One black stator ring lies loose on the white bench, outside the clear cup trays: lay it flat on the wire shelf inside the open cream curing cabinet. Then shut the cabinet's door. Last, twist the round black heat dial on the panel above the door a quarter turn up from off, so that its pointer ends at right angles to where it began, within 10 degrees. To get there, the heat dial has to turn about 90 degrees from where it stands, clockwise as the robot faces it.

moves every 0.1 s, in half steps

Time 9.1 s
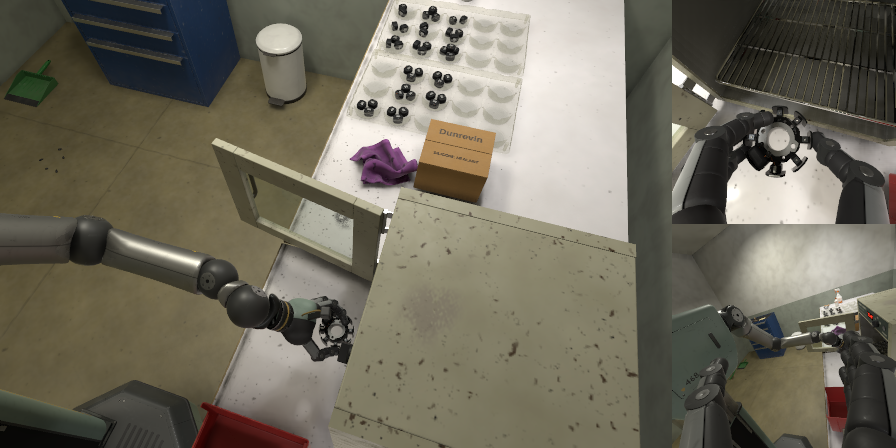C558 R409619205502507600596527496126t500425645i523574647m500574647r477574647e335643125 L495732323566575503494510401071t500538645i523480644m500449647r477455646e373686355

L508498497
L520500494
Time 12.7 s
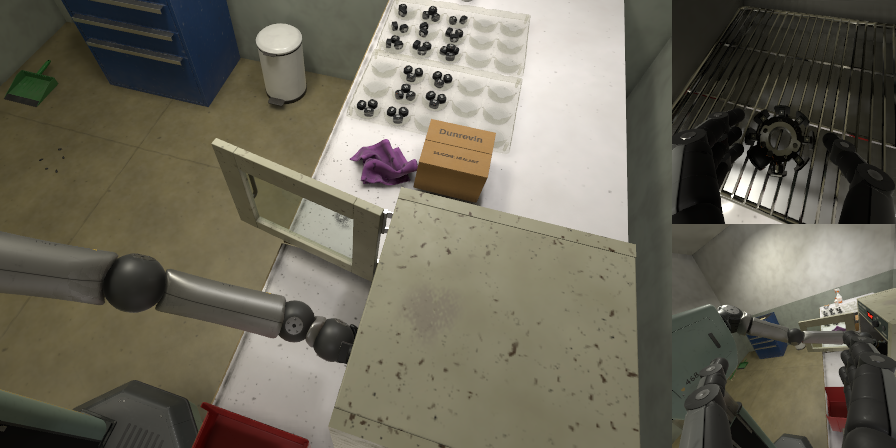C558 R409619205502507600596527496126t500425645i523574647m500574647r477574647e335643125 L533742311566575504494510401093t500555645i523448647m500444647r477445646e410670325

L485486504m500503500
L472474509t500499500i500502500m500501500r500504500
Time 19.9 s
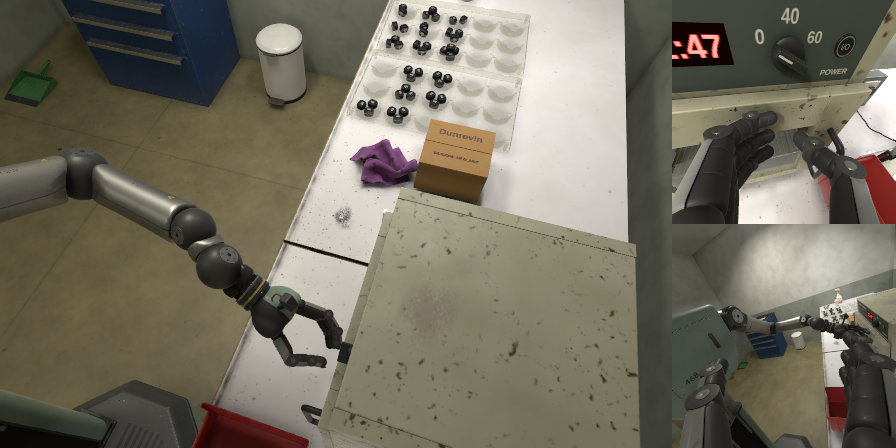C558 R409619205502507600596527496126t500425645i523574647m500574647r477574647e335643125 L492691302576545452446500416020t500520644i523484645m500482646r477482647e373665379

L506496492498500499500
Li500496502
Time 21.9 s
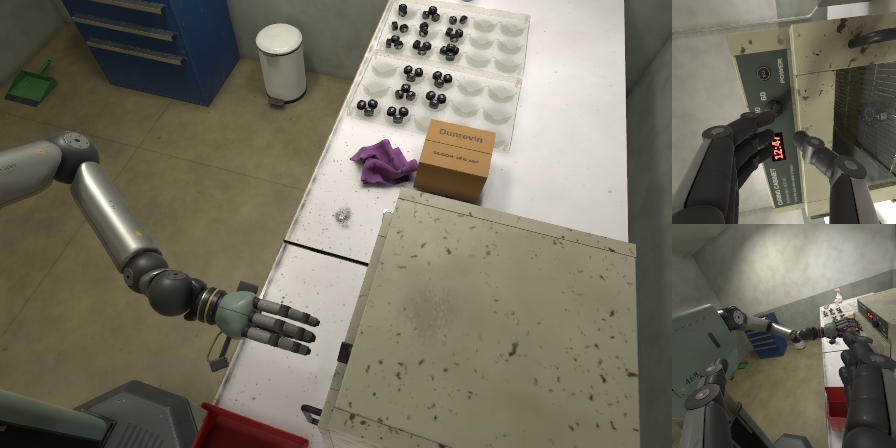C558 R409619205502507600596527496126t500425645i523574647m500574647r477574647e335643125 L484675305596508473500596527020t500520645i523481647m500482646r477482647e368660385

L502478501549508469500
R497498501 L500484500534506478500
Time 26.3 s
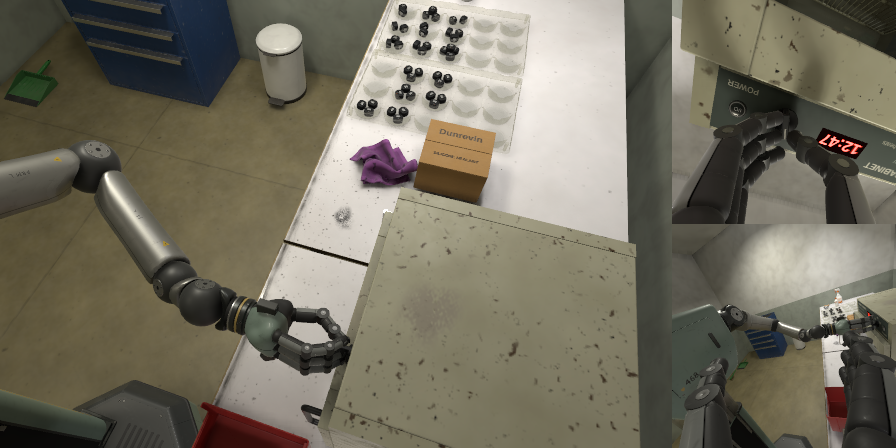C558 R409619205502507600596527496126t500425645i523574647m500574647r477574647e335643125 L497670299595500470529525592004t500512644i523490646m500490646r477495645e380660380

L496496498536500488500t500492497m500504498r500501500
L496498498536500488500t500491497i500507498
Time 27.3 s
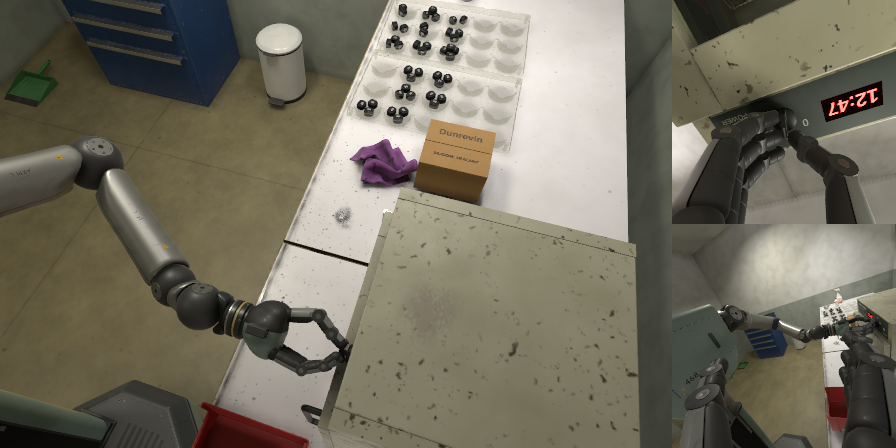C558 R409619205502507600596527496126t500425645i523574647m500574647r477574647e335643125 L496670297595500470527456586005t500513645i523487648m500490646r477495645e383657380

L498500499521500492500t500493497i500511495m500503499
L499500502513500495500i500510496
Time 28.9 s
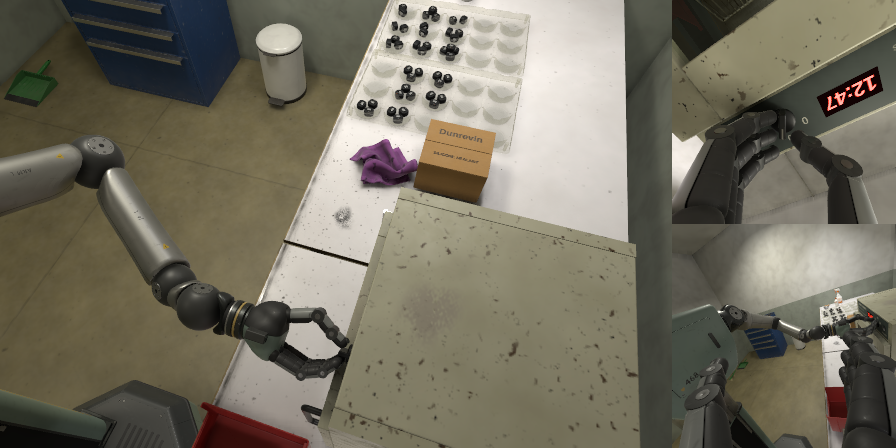C558 R409619205502507600596527496126t500425645i523574647m500574647r477574647e335643125 L497671297595500470525446580017t500518645i523481647m500483646r477487646e383657380

hold
Li500501500
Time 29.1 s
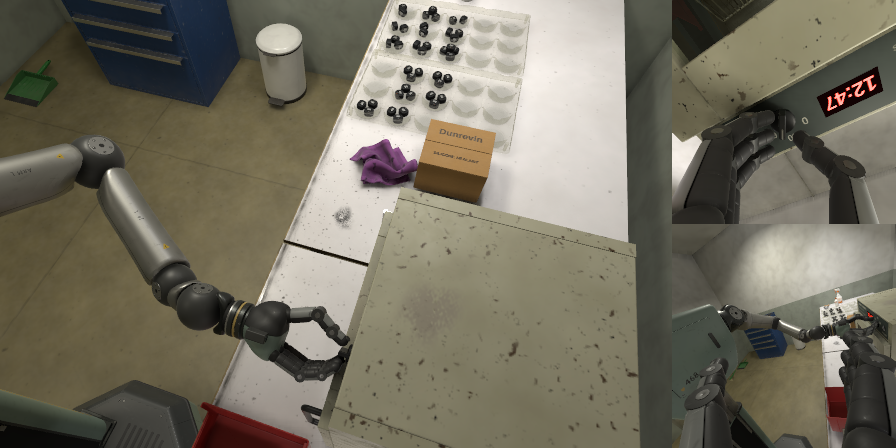C558 R409619205502507600596527496126t500425645i523574647m500574647r477574647e335643125 L497671297595500470525446580021t500520645i523481647m500481647r477483647e383657380

L496498500
L488498501
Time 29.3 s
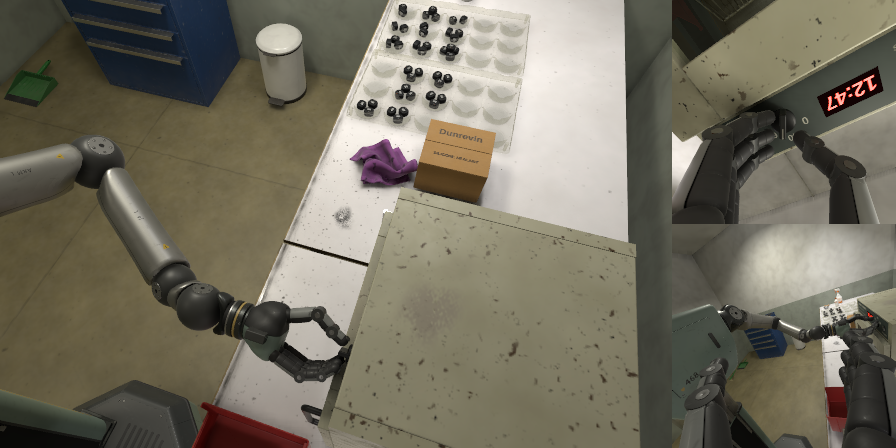C558 R409619205502507600596527496126t500425645i523574647m500574647r477574647e335643125 L496671297595500470525446580021t500520645i523481647m500481647r477482647e383657380

L477498507t500502500i500499500m500499500r500498500
L457500514t500505500i500495500m500495500r500495500
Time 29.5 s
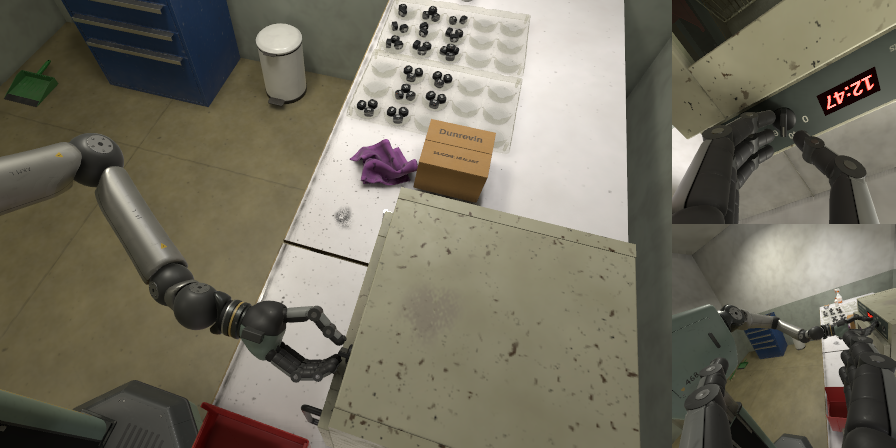C558 R409619205502507600596527496126t500425645i523574647m500574647r477574647e335643125 L494671297595500470526446580021t500520645i523481647m500481647r477481647e382656381

L439500519t500508500i500492500m500492500r500492500
L422504522t500511500i500489500m500489500r500489500
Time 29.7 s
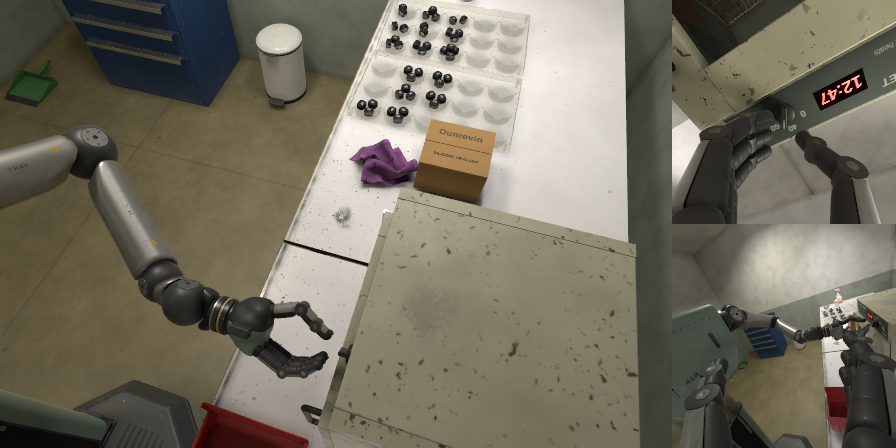C558 R409619205502507600596527496126t500425645i523574647m500574647r477574647e335643125 L488671300595501470526446580028t500524645i523477647m500478647r477478647e380653384

L416506526t500512500i500489500m500488500r500488500
L421506526t500513500i500488500m500488500r500488500
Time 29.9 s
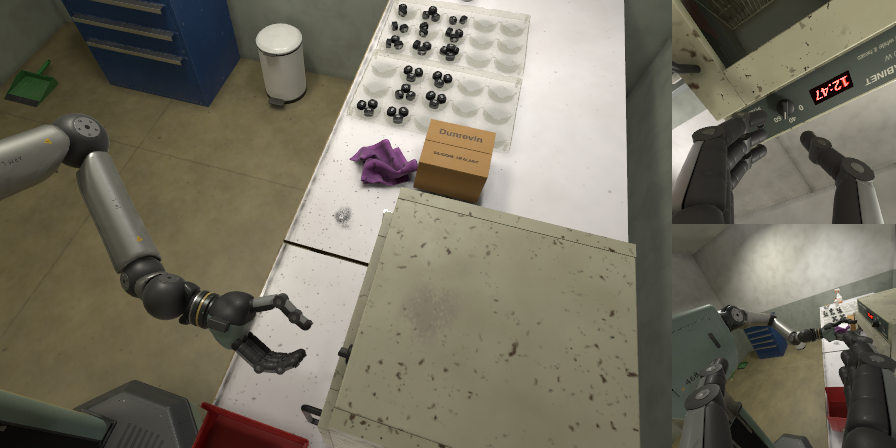C558 R409619205502507600596527496126t500425645i523574647m500574647r477574647e335643125 L479672302595501470526446580041t500530645i523471647m500471647r477471647e376649388

L434504521i500491500m500491500r500491500
L454504515
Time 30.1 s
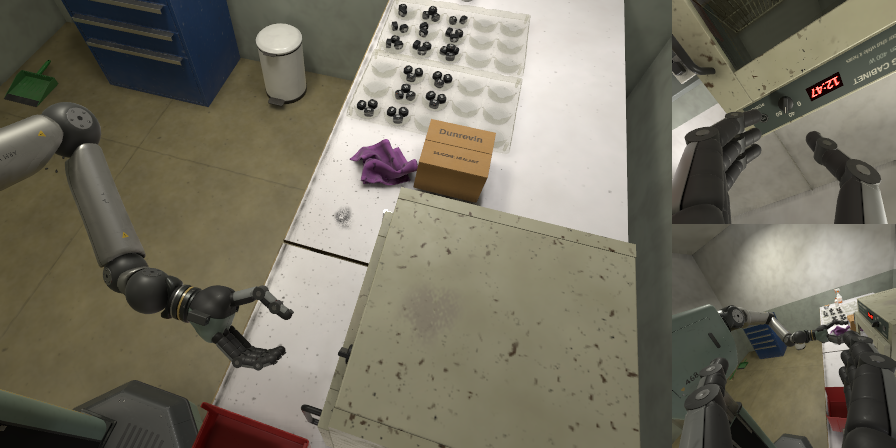C558 R409619205502507600596527496126t500425645i523574647m500574647r477574647e335643125 L471673305595501470526446580054t500536645i523465647m500465647r477465647e373646391

L473502507
L486500502
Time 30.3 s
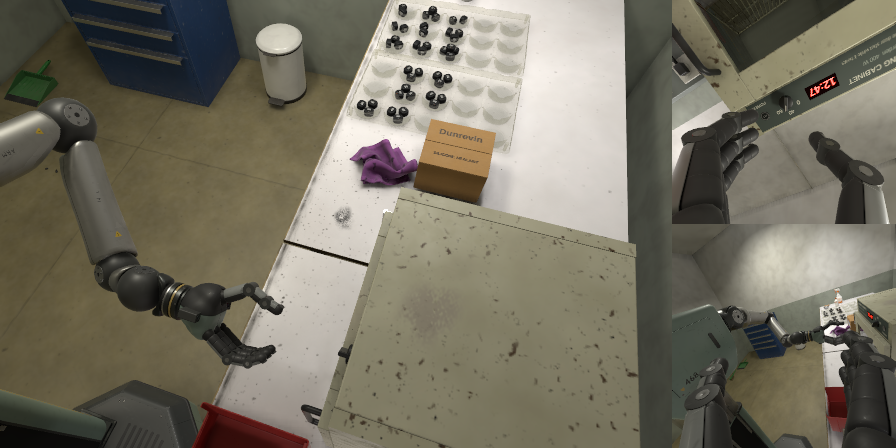C558 R409619205502507600596527496126t500425645i523574647m500574647r477574647e335643125 L468673306595501470526446580058t500538645i523463647m500463647r477463647e373645391

hold
hold
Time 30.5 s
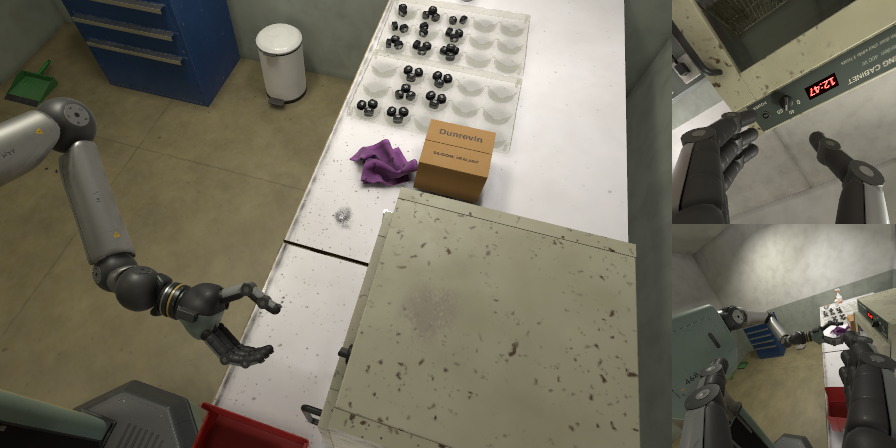C558 R409619205502507600596527496126t500425645i523574647m500574647r477574647e335643125 L468673306595500470526446580059t500539645i523462647m500462647r477462647e372645391

hold
hold
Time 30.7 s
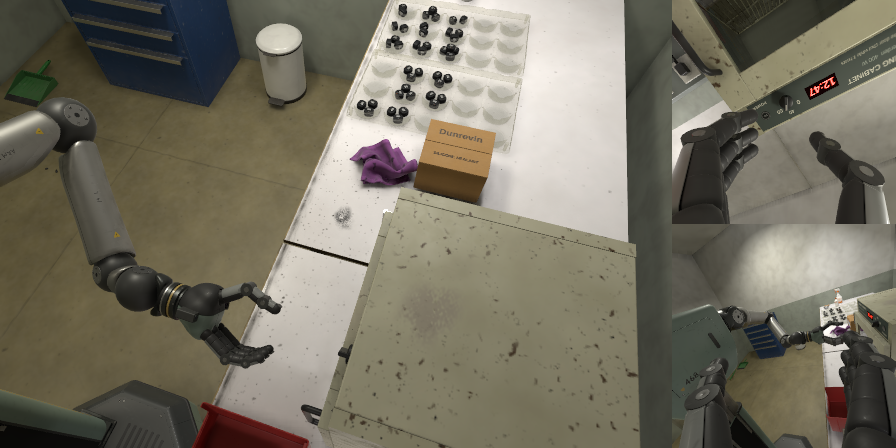C558 R409619205502507600596527496126t500425645i523574647m500574647r477574647e335643125 L468673306595500470525446580059t500539645i523462647m500462647r477462647e372645391

hold
hold
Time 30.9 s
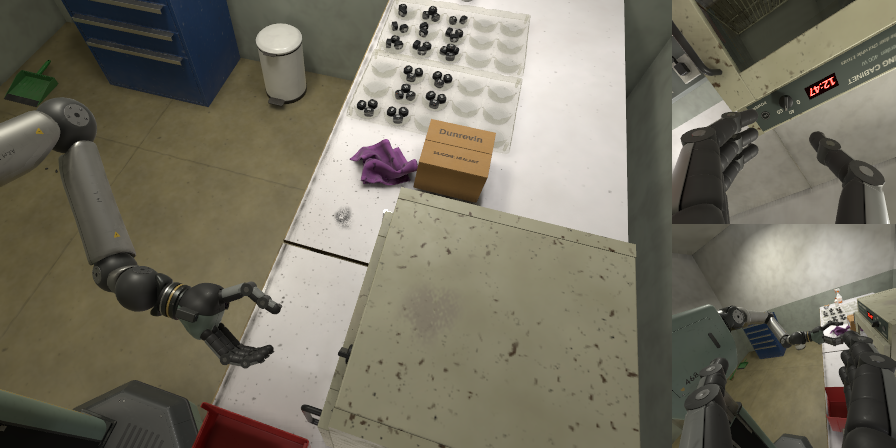C558 R409619205502507600596527496126t500425645i523574647m500574647r477574647e335643125 L468673306595500470525446580059t500539645i523462647m500462647r477462647e372645391

hold
hold
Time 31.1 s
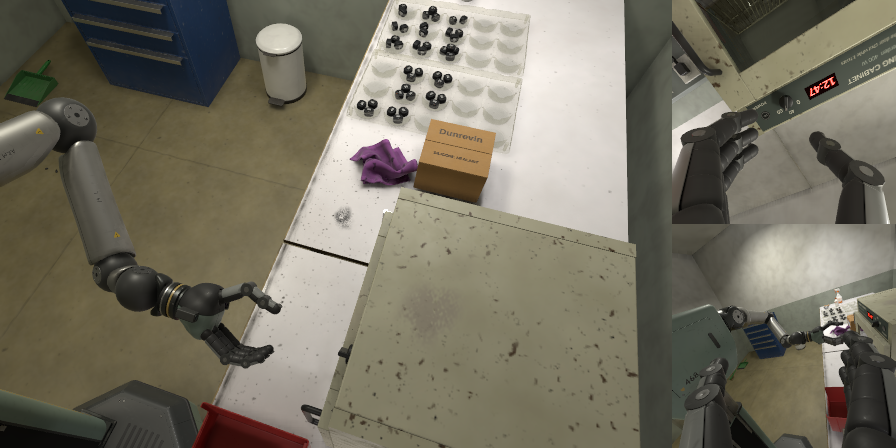C558 R409619205502507600596527496126t500425645i523574647m500574647r477574647e335643125 L468673306595500470525446580059t500539645i523462647m500462647r477462647e372645391

done
